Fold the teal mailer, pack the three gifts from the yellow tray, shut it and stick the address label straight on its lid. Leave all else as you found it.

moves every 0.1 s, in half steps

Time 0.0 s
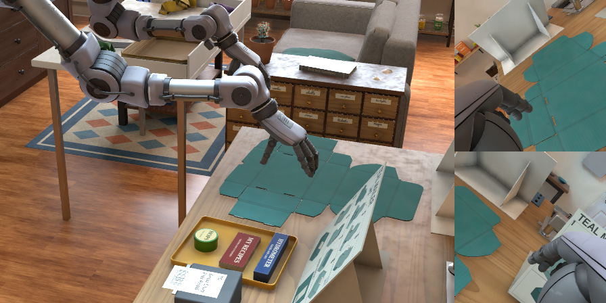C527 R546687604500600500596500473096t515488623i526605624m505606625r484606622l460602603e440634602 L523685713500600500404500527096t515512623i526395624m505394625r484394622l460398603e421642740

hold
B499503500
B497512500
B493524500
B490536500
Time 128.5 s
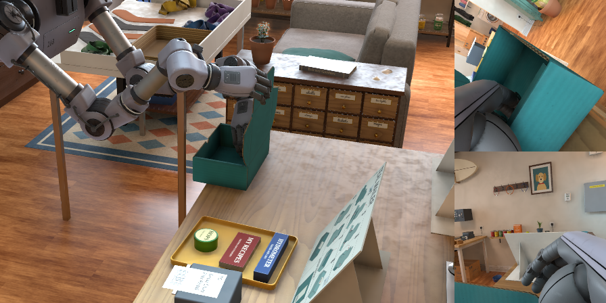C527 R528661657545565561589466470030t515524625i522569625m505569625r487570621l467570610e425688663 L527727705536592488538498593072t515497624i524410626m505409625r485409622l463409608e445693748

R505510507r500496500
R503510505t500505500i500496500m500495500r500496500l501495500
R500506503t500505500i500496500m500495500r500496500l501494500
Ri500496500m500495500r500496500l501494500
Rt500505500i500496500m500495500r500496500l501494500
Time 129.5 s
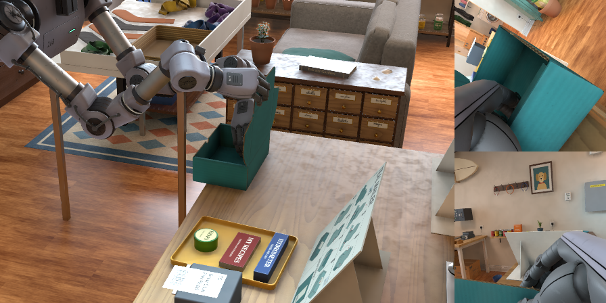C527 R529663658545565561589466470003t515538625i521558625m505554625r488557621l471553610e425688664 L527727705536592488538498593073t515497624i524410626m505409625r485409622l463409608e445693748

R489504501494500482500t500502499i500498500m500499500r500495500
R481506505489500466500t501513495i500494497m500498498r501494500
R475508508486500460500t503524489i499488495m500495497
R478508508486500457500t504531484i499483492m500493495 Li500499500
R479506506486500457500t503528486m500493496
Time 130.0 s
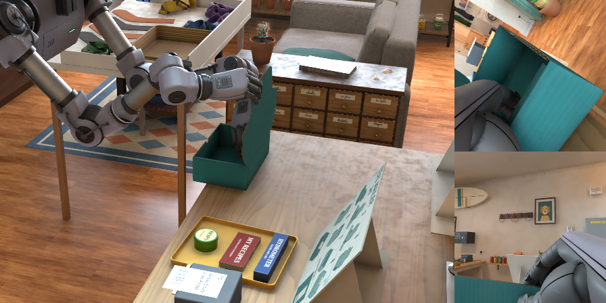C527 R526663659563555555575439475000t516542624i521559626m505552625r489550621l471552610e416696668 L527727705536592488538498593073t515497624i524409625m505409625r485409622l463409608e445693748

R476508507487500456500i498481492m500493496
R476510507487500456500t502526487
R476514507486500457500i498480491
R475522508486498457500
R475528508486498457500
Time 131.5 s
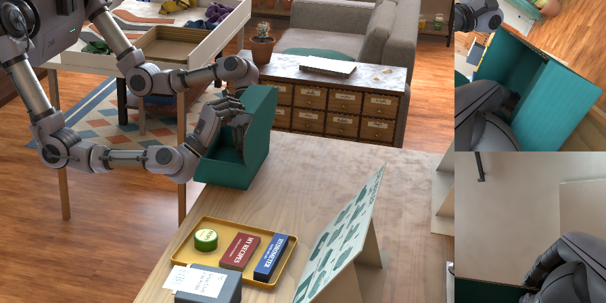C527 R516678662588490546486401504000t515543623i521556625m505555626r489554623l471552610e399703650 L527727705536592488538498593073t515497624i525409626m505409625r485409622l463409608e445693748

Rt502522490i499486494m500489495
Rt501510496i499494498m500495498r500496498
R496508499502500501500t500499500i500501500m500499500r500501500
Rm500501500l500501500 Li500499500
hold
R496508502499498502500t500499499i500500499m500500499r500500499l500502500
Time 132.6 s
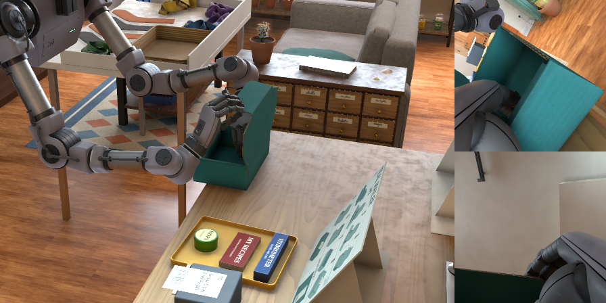C527 R516679662588490546486401504025t515530624i523572625m505569625r487567621l468566610e399703650 L527727705536592488537497593073t515497624i525409625m505409625r485409622l463409608e445693748

Ri501505499r500505499
Rm500500499r500499501
R496510507500500503500t500499500i500498500m500496501 Li500499501
R496518515t500499500i500496500m500495501
R494522521502500504500i499495501m500494501r500499500
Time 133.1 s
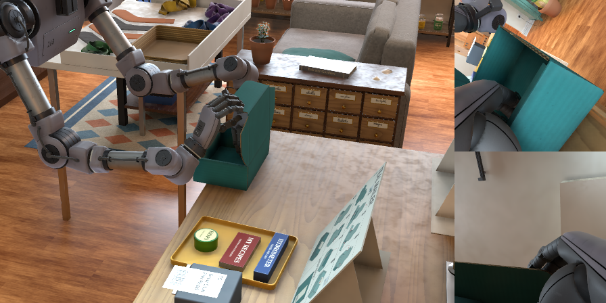C527 R516681664588491546488401504031t515527624i523575625m505571626r487569622l467569610e399704651 L527727705536592488538497593072t515497624i524410626m505409625r485409622l463409608e445693748

R494524521i499495500m500494500
R495526519502500507500i500495500m500494499r500498499
R497528516502500510500m500493499r500496499
R503532513504498514500l501497499
R506534508506498518500m500493498r501494499l501495499
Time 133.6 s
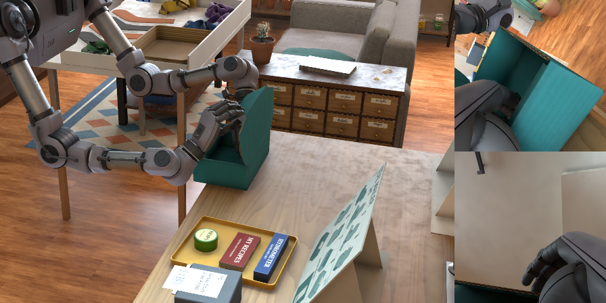C527 R516686668588496546495400502026t515526624i522569625m505566626r487572622l466574609e397705655 L527727705536592488538498593072t515497624i524410626m505409625r485409622l463409608e445693748

R512532505506500521500i500499500r501493499l502492499
R513528500506500521500i500498500m500499499r501493498 Li500498500
R510520498506500515500m500503500l502493500
Rm500504501r500496499l501494500
Rl501494500
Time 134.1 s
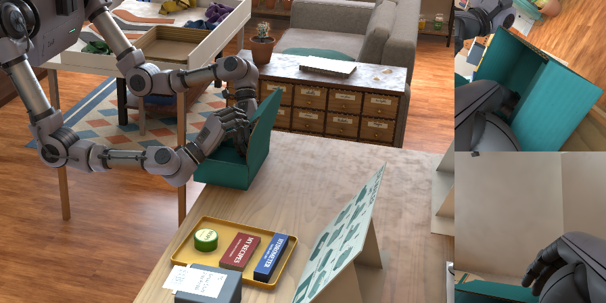C527 R519690668589504546506400498025t515526624i522567625m505566625r488564621l467569609e397706656 L527727705536592488537497593073t515497624i524409625m505409625r485409622l463409608e445693748

Rr500501501
Rm500501500r500503501
hold
hold
Rr500501500
hold
Rl501497500
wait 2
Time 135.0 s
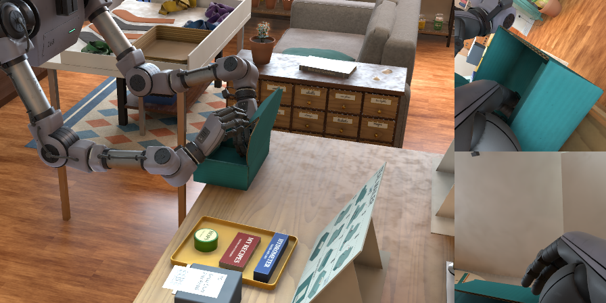C527 R519690668589504546506400498026t515526624i522567625m505567625r487567622l468568610e397706656 L527727705536592488537497593073t515497624i524409625m505409625r485409622l463409608e445693748

R486492501499500492500t500497500i500503500m500503500r500503500l500500499
R470482502494498482500t500493500i501506500m500506500r499507500l499504500
R457480499496498483500t500490500i501509500m500510500r499510500l498507500 Li500499500
R451482491499498492500t500489500i501511500m500511500r499511500l498509500
R452492473510492513500t500489500i501511500m500511500r499511500l497514499
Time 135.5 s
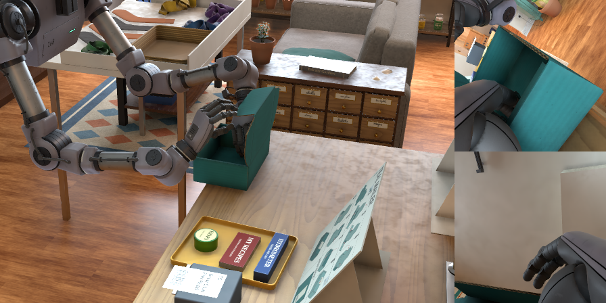C527 R510686667588498547497400500047t515516624i523578625m505579625r486579622l466576609e392708655 L527727705536592488537498593073t515497624i525409625m505409625r485409622l463409608e445693748

R455500458519486534500t500488500i501511500m500511500r499511500l496518498
R460504451524484543500t500488500i501511500m500511500r499510500l498511500
R467504455526484544500t500488500i501511500m500512500r499512500l498509498 Li500500501
R471506456524484546500t500489500i501511500m500511500r499512500l499506498
R476506454524484546500t500489500i501510501m500511500r499511500l498508496
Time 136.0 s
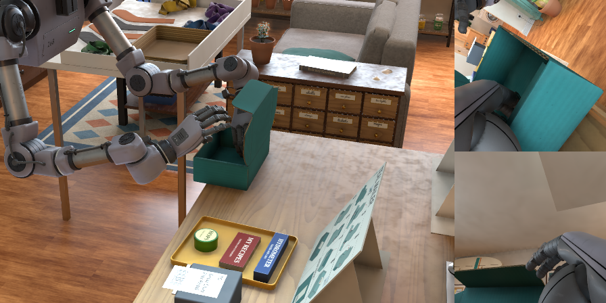C527 R501688654576520562539410482083t515498624i525596625m505596625r485597622l462595607e378709645 L527727705536592488537498593073t515497624i524409626m505409625r485409622l463409608e445693748

R477508455524486546500t501489499i501511500m500511500r499509500l498508496
R477508455524486546500t501492499i501508499m500509500r499507500l499506497
R477510455524486546500
R480510455524486546500
R484510456524484546500 Li500499500
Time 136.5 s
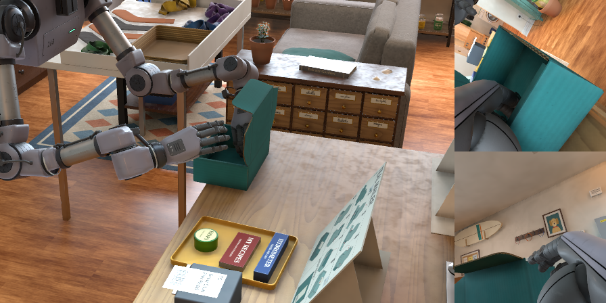C527 R495690642554533578576441473096t515488623i526605624m505606625r484606622l460602603e373705633 L527727705536592488537498593073t515497624i524410626m505409625r485409622l463409608e445693748

R488510454524484546500
R497512451524486546500
R508512452523486545500
R537510458518488535500
R564506470511492522500
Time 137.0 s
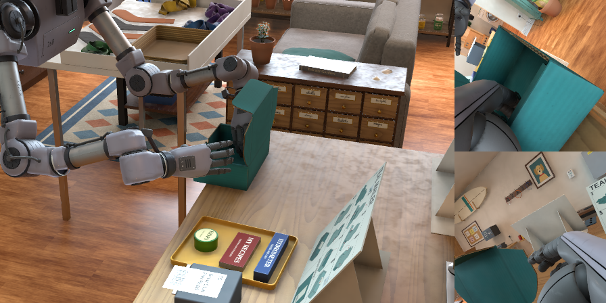C527 R499693630530531590595479476096t515488623i526606624m505606625r484606622l460602603e383697623 L527727705536592488537497593072t515497624i524410625m505409625r485409622l463409608e445693748

R574502491
R565502512500500503500
R545502537
R522502552
R506502536
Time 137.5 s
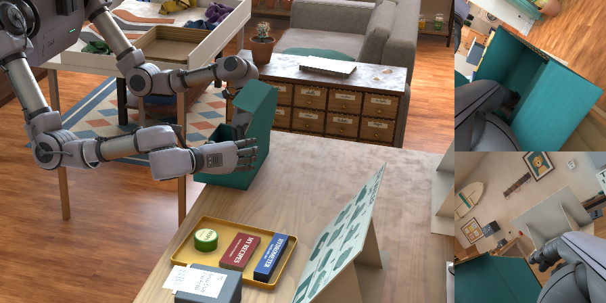C527 R513693638529531591595482476096t515488623i526606624m505606625r484606622l460602603e401695631 L527727705536592488537497593073t515497624i525409625m505409625r485409622l463409608e445693748

R500502513
hold
hold
R475502505
R455500507
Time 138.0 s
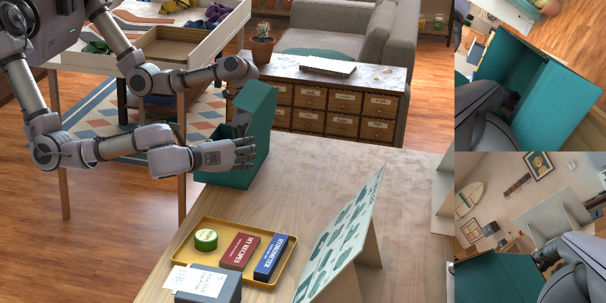C527 R510693639529531590595481476096t515488623i526606624m505606625r484606622l460602603e399697633 L527727705536592488538497593073t515497624i525409625m505409625r485409622l463409608e445693748

R451502509
R460500511503498503500
R466500516505500504500
R468500520505500504500
R471502526505502504500
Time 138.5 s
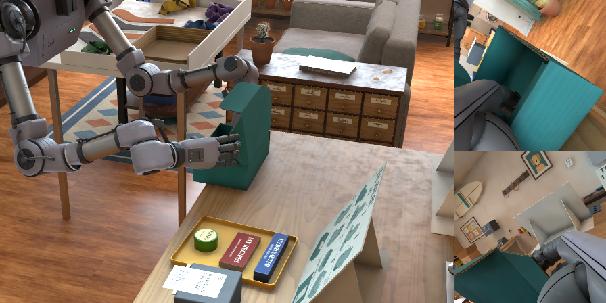C527 R501692643529530591596485475096t515488623i526607624m505606625r484606622l460602603e389701632 L527727705536592488537498593073t515497624i524410625m505409625r485409622l463409608e445693748

R477502531507504504500i500498501
R484502536507502504500
R488502540505500504500i500497501
R495502540503500503500i500496501
R500500541505498504500
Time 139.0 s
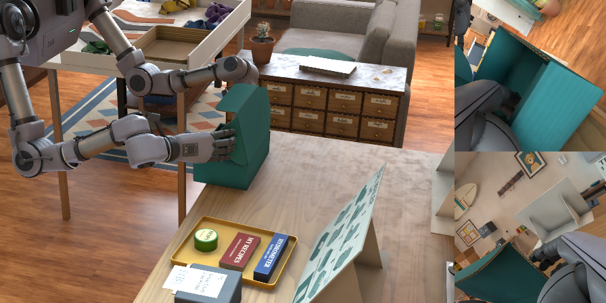C527 R498692652531526591595489471096t515488623i526608623m505608625r484606622l460602603e385706640 L527727705536592488538498593072t515497624i524410625m505409625r485409622l463409608e445693748

R505500541506498505500i499495502m500497500
R510500542506498505500m500498500
R514500540505498504500i499494502 Li500497500
R519500536505498504500i499491503
R523498532505498504500m500501500
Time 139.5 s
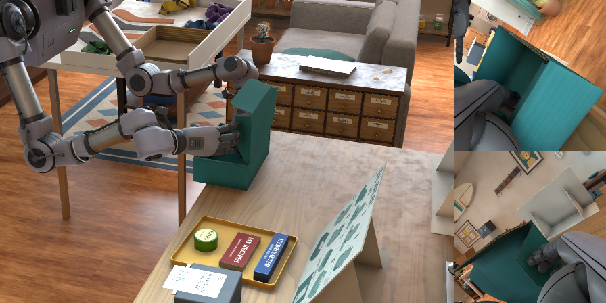C527 R502691660530522593595493470096t515488623i526603625m505605625r484606622l460602603e390707650 L527727705536592488537497593073t515497624i524409625m505409625r485409622l463409608e445693748

R524498527503498503500
R527500524
R529502521i500503499
R530502517i500504499 Li500498501
R530502514
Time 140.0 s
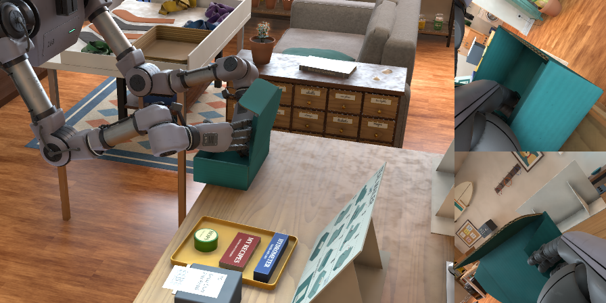C527 R511691667529521593596495471096t515488623i526605625m505605625r484606622l460602603e398705657 L527727705536592488537497593073t515497624i524409626m505409625r485409622l463409608e445693748

R530504514m500502500
R528506510
R518504507
Li500499500
Rr500502499
hold
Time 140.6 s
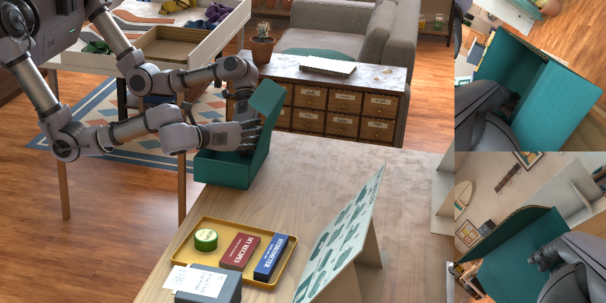C527 R516691669529521593596495471096t515488623i526605624m505606625r484605622l460602603e404703660 L527727705536592488537498593073t515497624i524409626m505409625r485409622l463409608e445693748

hold
Rr500503499
hold
Li500499500
Rr500503499
R496502499
R485500496r500504499 Li500499500
R474500491
R467500486
R466500485 Li500499500
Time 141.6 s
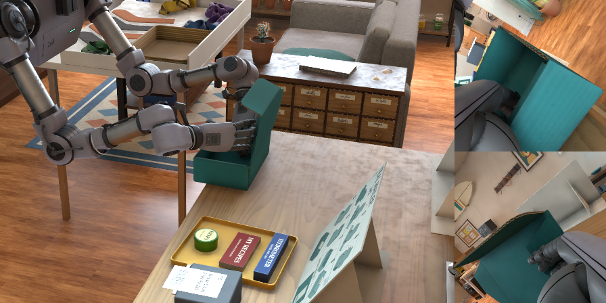C527 R511691667530521593596495471096t515488623i526605624m505607625r484608621l460602603e400705658 L527727705536592488537498593073t515497624i524409625m505409625r485409622l463409608e445693748

R466500485
R466502482m500499500r500501500
R464502478498500499500
R465504474497500497500r500498501
R469504469497498497500
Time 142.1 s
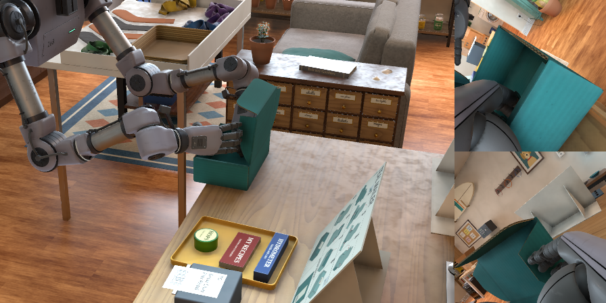C527 R503691660530523593595493471096t515488623i526605625m505606625r484608622l460602603e391707652 L527727705536592488537498593073t515497624i525409625m505409625r485409622l463409608e445693748

R474506466495498496500
R476504463494498495500r500499500
R478504464494498495500
R485504477 Li500500501
hold
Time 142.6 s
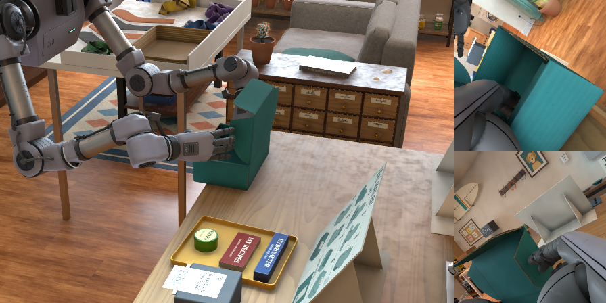C527 R498692652530526592595488473096t515488623i526605625m505606625r484606622l460602603e385706641 L527727705536592488537498593072t515497624i524410625m505409625r485409622l463409608e445693748

hold
hold
R492502501499500502500t500503501 L490522502504500498500
R469506500497500500500t500508501i500496501m500496500r500496500l501497502 L478504508488494495500t500504500i500496500m500496500r500496500l499497499
R448512501495498496500t500511501i499493501m500493500r501493500l501495503 L464482512471490492500t500507500i501491500m500493500r499493500l499495498
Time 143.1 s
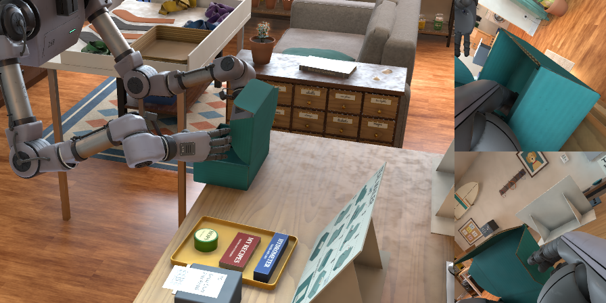C527 R494693652529527592595488473095t516493624i526603625m505604625r484604622l461601604e383706640 L525726706538591482535504594076t514499624i525407626m505407626r485408622l462408608e442695750

R451518506480492484500t500512501i499490501m500490500r501490500l502493504 L459460515458488491500t501510500i501488499m500490500r499490500l498493497
R477518509464488471500t499505500i499490500m500489500r501490500l502492504 L465450518448490497500t501511499i501491499m500489500r499489500l498492496
R497516510457484464500t499504500i500496500m500495500r500495500l501496502 L472454521447492505500t501509499i501494499m500491500r499491500l498493496
R503520513455484463500i500497500m500495500r500495500l501497501 L475460524448494517500t500505499i500497499
R504520511457484464500t500504500i500501500m500499500l501498501 L484468526455492530500
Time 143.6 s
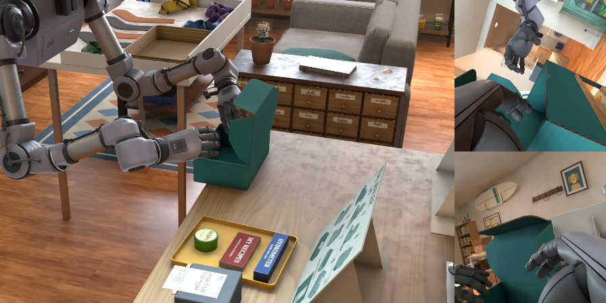C527 R489699655530549582589455495075t515502624i525592626m505593625r485593622l462592608e378707638 L516714710536576447523548585096t515512623i526395625m505394626r484394622l461401605e431706771

R507520511454484465500t501510500i500495500m500497500 L496468530461488541500
R510518510454484465500t501500500i500499500l500499500 L506470533469488547500
R510520510454484462500t500503500i500499500m500498500 L511474534474486551500
R510520510454484462500t500495500 L512476536480486553500
R507520511454484465500 L512478533482486553500
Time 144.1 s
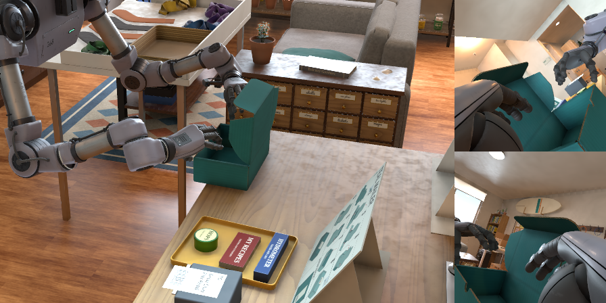C527 R492705657540569560566433533070t515506625i524591626m505590625r485591622l463588609e383707642 L517707718510572431484569570096t515512623i526395624m505394626r484394622l461401605e434704788

R508522512454484465500 L515476533482484553500
R510524510453484466500 L515478533485486553500
R511524512451484468500 L515480533487486554500
R511524512450484469500m500501500 L516480534484486554500
R514526511448484473500 L517482532485486553500
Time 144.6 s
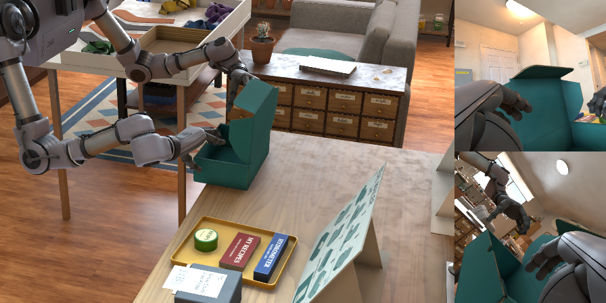C527 R495712659556576534538440571072t515503625i524591626m505591625r485591622l463587610e387708648 L520700727485560421442559556096t515512623i526395624m505394626r484394622l461401605e437700798

R517530511447484477500 L517482532487486554500
R525532507445488491500 L522480531487484554500
R530534504444492506500 L527480527485484553500
R540532499445492514500 L538482520485486553500
R545530493449490518500 L550484512488488550500
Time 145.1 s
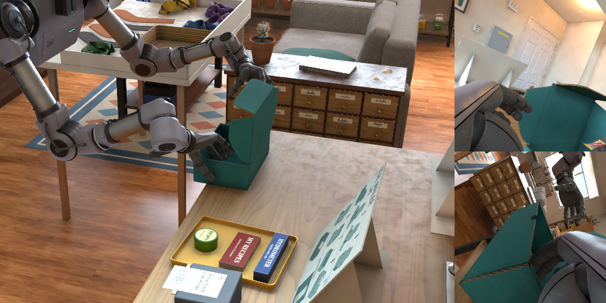C527 R504721659554584499527484595072t515503625i524591626m505591625r485591622l463587610e401705664 L527694734471537412412527540096t515512623i526395624m505394626r484394622l461401605e440696803

R539526490459488515500 L562488491492492532500
R528522492471488513500 L565494471497496513500
R516522493484494507500 L555500455499498504500
R507522495 L537502448
R500524500499500502500 L508502447
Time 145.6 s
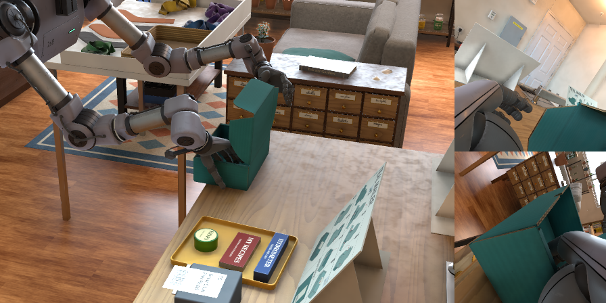C527 R509727656549586487521503598072t515503625i524591626m505591625r485591622l463587610e412699669 L541693724470531410409519537096t515512623i526395624m505394626r484394622l461401605e453691789

R497524500 L488500449
R497526500 L487502469
hold
R496524502 L497500503
R496524502
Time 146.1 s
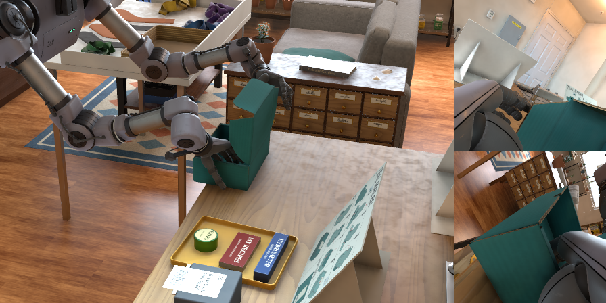C527 R509727657549586489520501598072t515503625i524590625m505591625r485591622l463587610e412699668 L539693718470531410409519537096t515512623i526395624m505394626r484394622l461401605e451693784

L495500503
L476500511
L456500519
L451500519
L460500514499498504500
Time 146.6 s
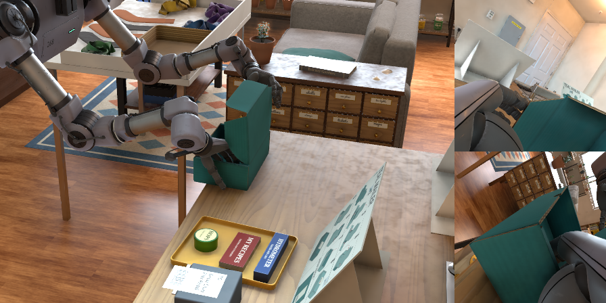C527 R509727657549586490520501598072t515503625i524590625m505591625r485591622l463587610e412699668 L531693721471531410409518536096t515512623i526394624m505394626r484394622l461401605e445697789

Ri500501500 L464500509498498506500
L463500504498500506500
L463500495498498506500
L465500486498498506500i500503501
L468500479496498505500i500504502
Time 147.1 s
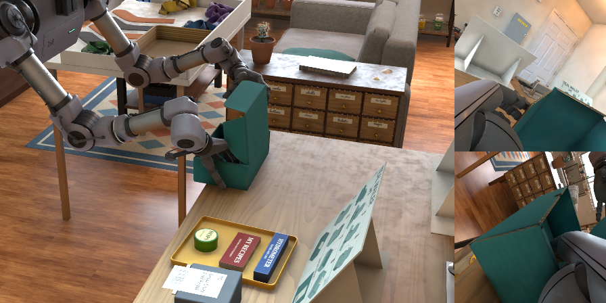C527 R510727657550586489520501598072t515503625i524590625m505591625r485591622l463587610e412699668 L522692720472528408407514533096t515512623i526392623m505394626r484394622l461401605e436702792

L469500475496500505500
Ri500502501 L473500470498500506500i499506502
L478498467498500506500i499507502
Ri500503501 L485498465498502506500
Ri500503500 L488498464498502506500i500505501
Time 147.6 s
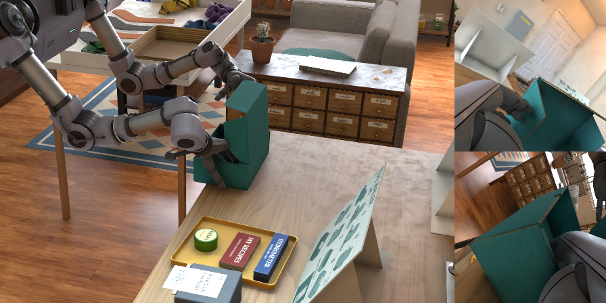C527 R509727657549586489520501598072t515503625i524590626m505591625r485591622l463587610e412699668 L517692712471524407406509532096t515512623i526396625m505394626r484394622l461401605e431706785

L492498462499500507500
L496498461499500507500i499505501
L502498463i499506502
L506498464499502502500i500500501
L511498465i501494499
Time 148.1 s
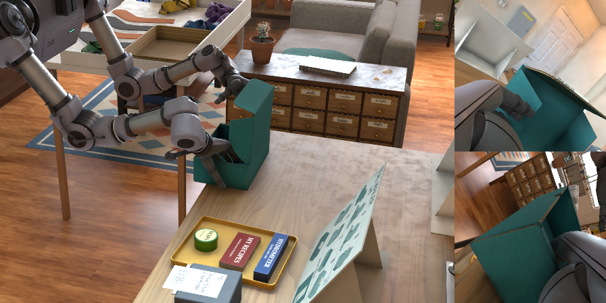C527 R509727656549586489520501598072t515503625i524590625m505591625r485591622l463587610e412699668 L518691702470522407405506532096t515512623i525401626m505395626r484394622l461401605e431706773

L512500466i501493498
L514502470i501495498m500498499
L516502471
L518504471
L519504474
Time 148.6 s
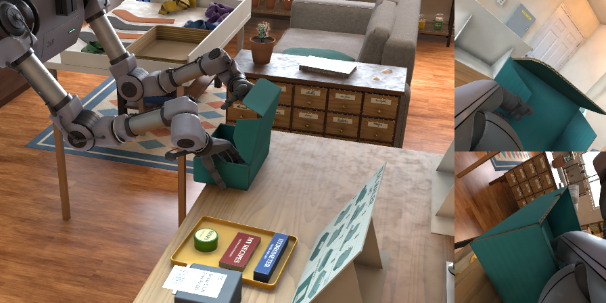C527 R510727656549586489520501598072t515503625i524591625m505591625r485591622l463587610e412699668 L523691693470522407405506532096t515512623i525399626m505394625r484394622l461401605e435703764

L511502483
Lm500498500
hold
Lr500498499
hold
hold
L499502502r500498499
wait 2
L497502503r500497499
L491500514
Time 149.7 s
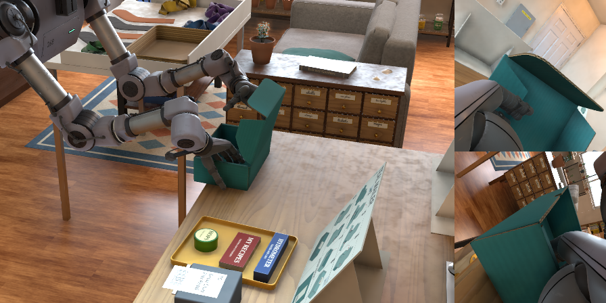C527 R510727656549586489520501598072t515503625i525591625m505591625r485591622l463587610e412699668 L524691692470522407405506532096t515512623i525399626m505393625r484394622l461401605e436702762

L484500523
L482500529m500499500
L480500530m500500501r500499500
L482500534m500501500
L484502536r500500501
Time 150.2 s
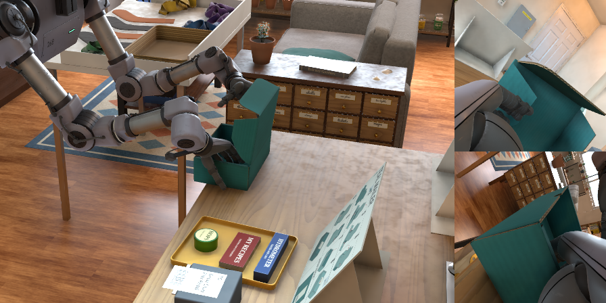C527 R510727656549586489520501598073t515503625i525591625m505591625r485591622l463587610e412699668 L519691699470522407405506532096t515512623i525399626m505394626r484392621l461401605e433705769

Ri500501501 L487502538r500501501
L490502541501500498500m500499500
L494502542501500496500m500498500r500501500
L497504544502502494500r500501500
L502506545504502493500m500499500
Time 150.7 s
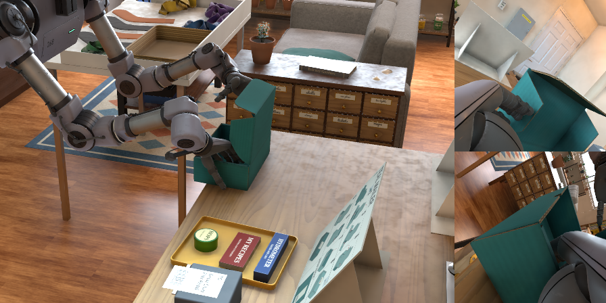C527 R510727656549586489520501598072t515503625i524591626m505591625r485591622l463587610e412699668 L517691710471524407406508532096t515512623i525399626m505393625r484393622l461400604e431706781

L504504542504502493500
L501504527
Ri500502500 L500502510
hold
Ri500502499
